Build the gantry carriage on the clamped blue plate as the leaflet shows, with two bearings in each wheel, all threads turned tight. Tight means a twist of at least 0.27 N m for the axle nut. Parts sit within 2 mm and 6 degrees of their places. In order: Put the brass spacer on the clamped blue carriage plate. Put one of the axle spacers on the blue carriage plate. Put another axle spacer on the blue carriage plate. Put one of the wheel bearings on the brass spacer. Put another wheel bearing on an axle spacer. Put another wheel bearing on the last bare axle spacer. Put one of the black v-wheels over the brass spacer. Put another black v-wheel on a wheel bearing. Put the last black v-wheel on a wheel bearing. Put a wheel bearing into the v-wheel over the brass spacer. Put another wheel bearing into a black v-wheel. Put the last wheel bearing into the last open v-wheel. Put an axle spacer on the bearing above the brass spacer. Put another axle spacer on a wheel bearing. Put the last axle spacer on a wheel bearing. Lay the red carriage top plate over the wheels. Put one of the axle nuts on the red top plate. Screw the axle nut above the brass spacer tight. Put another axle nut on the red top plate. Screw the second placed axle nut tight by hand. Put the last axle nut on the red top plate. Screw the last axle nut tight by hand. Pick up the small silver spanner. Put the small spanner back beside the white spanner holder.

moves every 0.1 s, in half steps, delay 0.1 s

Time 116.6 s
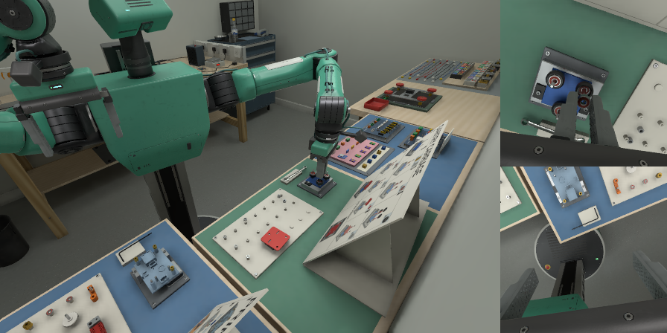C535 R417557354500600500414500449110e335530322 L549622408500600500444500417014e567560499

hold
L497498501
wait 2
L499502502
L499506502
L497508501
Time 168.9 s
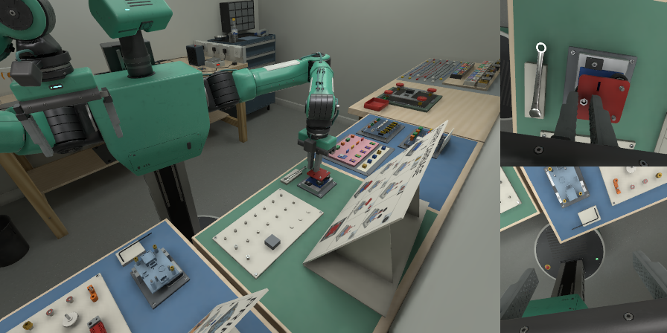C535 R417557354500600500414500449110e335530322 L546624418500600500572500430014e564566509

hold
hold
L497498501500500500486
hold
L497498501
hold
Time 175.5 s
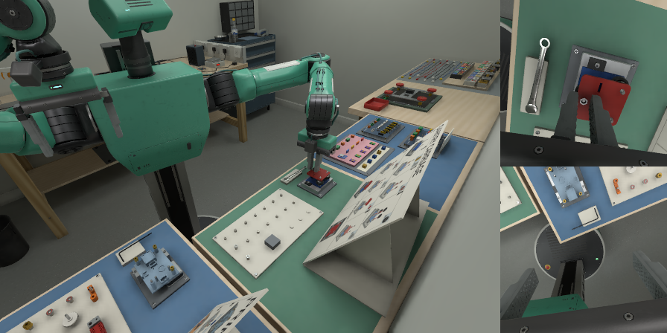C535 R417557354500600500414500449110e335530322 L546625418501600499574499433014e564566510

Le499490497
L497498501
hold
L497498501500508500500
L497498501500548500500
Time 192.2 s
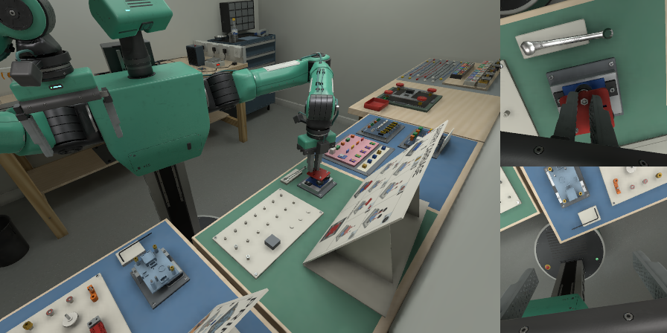C535 R417557354500600500414500449110e335530322 L546625418500600499594500535014e564566510

L474478475500478500500
L457484456500464500500e517456436
L445492442500454500500
L438494438500448500500
L436498438500442500500
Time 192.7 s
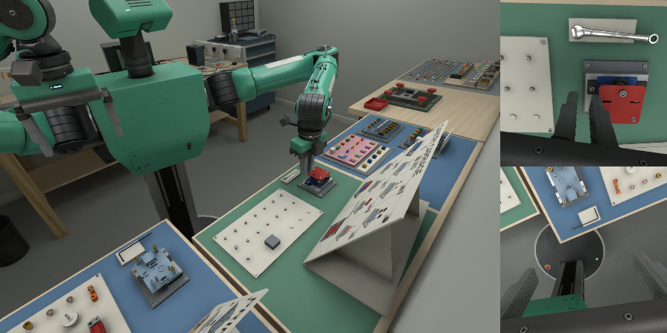C535 R417557354500600500414500449110e335530322 L534621406501600500576499565014e568556492

L438498438499436502500e503454397
L438498438499432502500
L438498438500428500500
L436498438499426502500
L438498438499424502500e482468403
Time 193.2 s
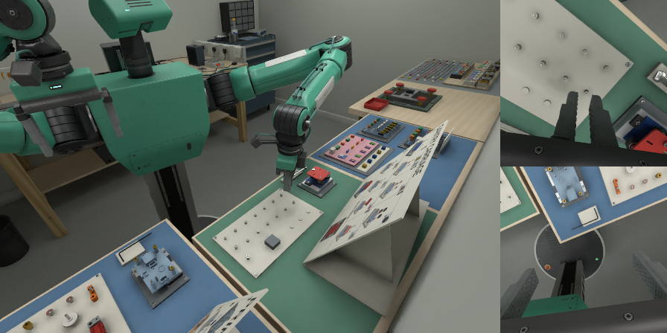C535 R417557354500600499414500449110e335530322 L520621391501600501527499596014e568547470

L438498438500424500500e475466400
L438498438500424500500e471472405
L437498440499424502500e468478410
L439498441499426502500e463478413
L440500439498428499500e458482413
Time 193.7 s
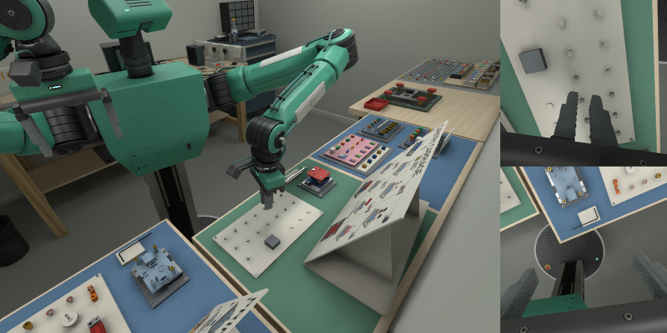C535 R417557354500600500414500449110e335530322 L502621371500600500451500587014e558537438

L440504439500432500500e454486415
L440510439499436502500e452490418
L442516443499440502500e450498421
L450528453500446500500
L463538465498454499500
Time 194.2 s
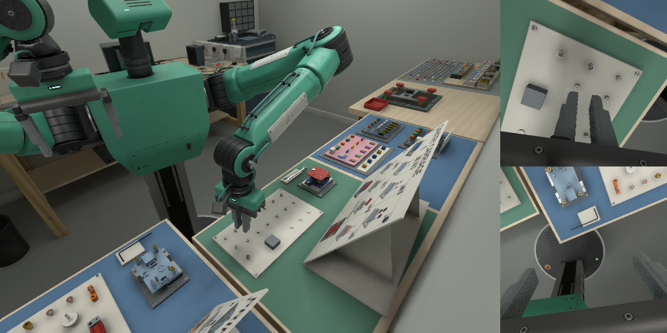C535 R417557354500600500414500449110e335530322 L486625355501600501410500545014e545535417

L479534481497466501500
L493524495499478502500
L501512503
L502502504500498500500
hold
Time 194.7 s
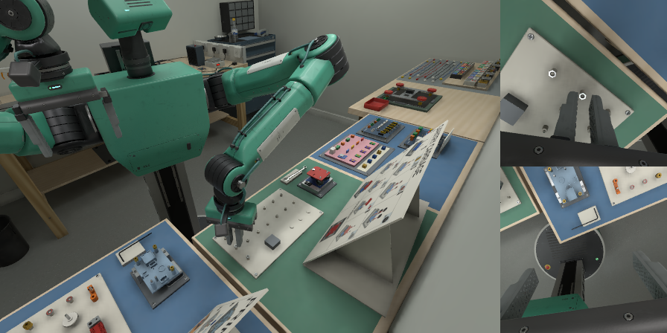C535 R417557354501600500414500449110e335530322 L484631352500600500404500528014e543537412

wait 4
L502498504
hold
hold
hold
L499508502
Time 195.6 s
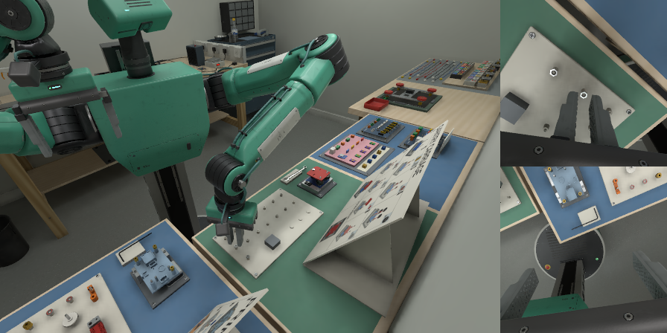C535 R417557354501600500414500449110e335530322 L484631353500600500404500528014e543537412

L499516502
L499516502
L499512502e498500496
L501506503e496502495
hold
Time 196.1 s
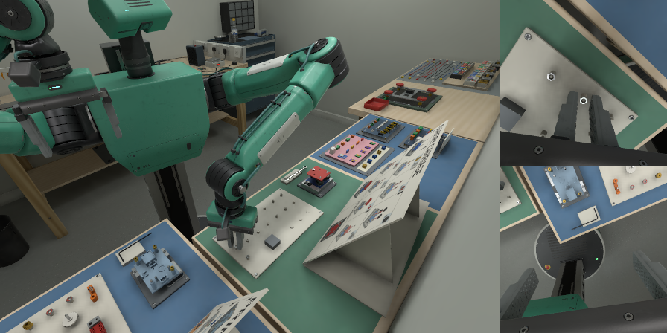C535 R417557354501600500414500449110e335530322 L484635352500600500404500528014e542538411

L501500503
hold
hold
hold
L501498503498498499486
hold
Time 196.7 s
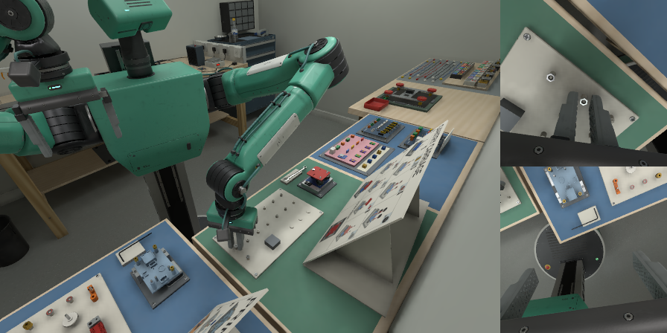C535 R417557354501600500414500449110e335530322 L484635353500600500404500528014e542539411

hold
hold
L499490502
L499478502
L507462507499492502500
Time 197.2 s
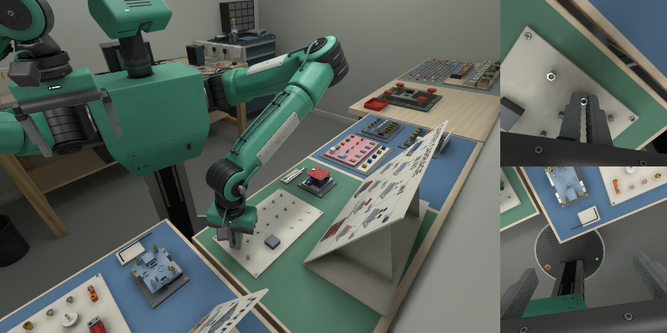C535 R417557354501600500414500449110e335530322 L484634353501600500404501527007e542538411

L517448517499478502500
L533448530502464501500e517466546
L548458543503454499500e523466558
L560472551500446500500e531476568
L565484554500440500500e533484572
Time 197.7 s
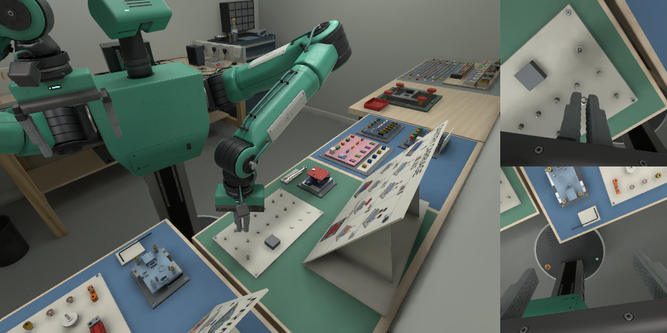C535 R417557354501600500414500449110e335530322 L491623358500600500400500502007e547531422

L563490556500436500500e530488572
L563494556503434499500e538508572
L563496556503430499500e543524576
L563498556500426500500e547540583
L565498557500424500500e543546586
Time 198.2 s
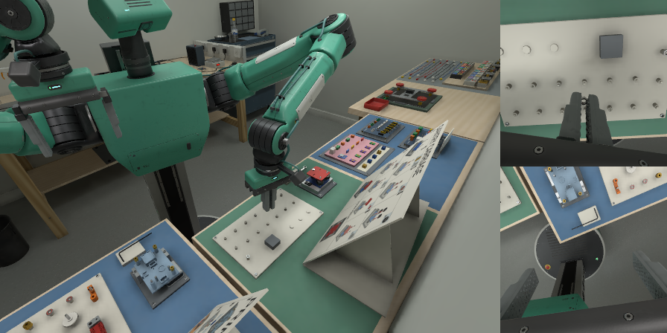C535 R417557354501600500414500449110e335530322 L510620375500600500422500437007e560533448

L565498557503422499500e538550585
L563498556503422499500
L563500556501422498500e523542586
L562498555501422498500e518546586
L563500556500424500500
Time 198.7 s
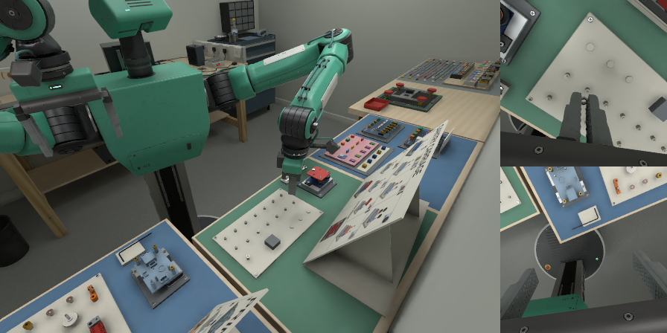C535 R417557354501600500414500449110e335530322 L527620390500600500485500401007e567545473

L563498556500426500500e507546585
L562498555501428498500e503548580
L562498555501432498500e496542575
L563498556501436498500e490534574
L560498554501442498500e489534565
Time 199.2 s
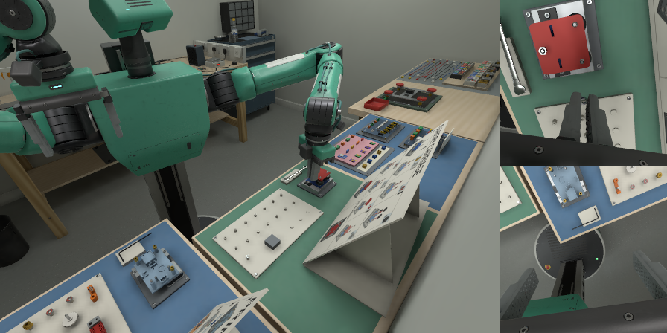C535 R417557354500600500414500449110e335530322 L543620403500600500546500411007e568555492

L555502550501448498500e488532560
L543506540501456498500e489522544
L525510524500466500500
L509508511501478498500
L502502504
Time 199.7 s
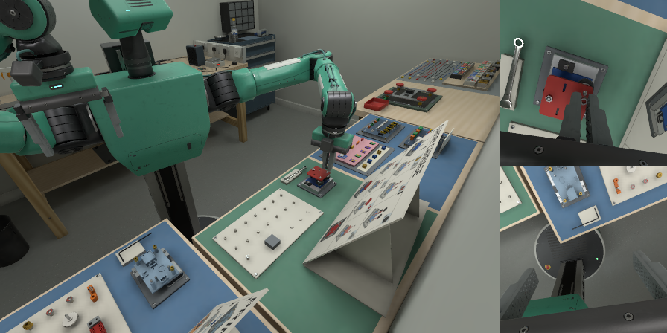C535 R417557354500600500414500449110e335530322 L556622415500600500580500441007e564563507

hold
L497498501
hold
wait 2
L496498499
hold
